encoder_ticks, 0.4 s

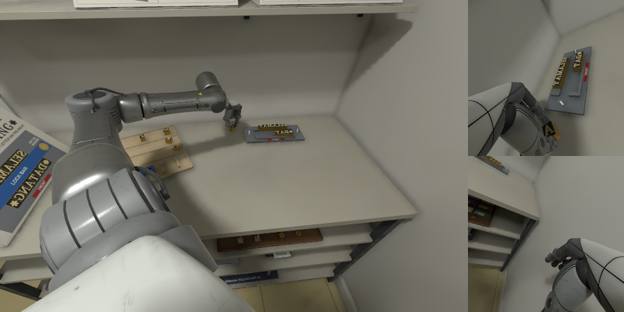R joints 8 37 8 143 52 -104 11, 468 -332 912, 0 0 -100, 91 42 0, 104, tips 9 -10 133, 25 112 135, 6 113 135, -11 113 131. L joints 6 84 -14 101 65 -50 29, 568 624 877, -2 -1 -100, -99 -14 2, 10, tips 16 -32 134, 16 -68 135, 7 -48 68, -11 -47 60. Torso joints 671. Base. Head 50 43. Camera 106 65 1375, 47 56 -68, 77 -64 0
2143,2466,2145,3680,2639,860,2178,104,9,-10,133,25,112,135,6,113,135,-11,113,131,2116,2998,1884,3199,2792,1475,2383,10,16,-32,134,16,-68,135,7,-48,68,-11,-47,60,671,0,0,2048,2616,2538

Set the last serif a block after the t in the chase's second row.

2142,2466,2146,3681,2641,861,2178,104,9,-10,133,25,112,135,7,113,135,-11,113,131,2396,2777,1728,3140,2455,1139,2821,0,16,-47,130,19,-53,130,7,-48,68,-12,-46,60,671,0,0,2048,2616,2538
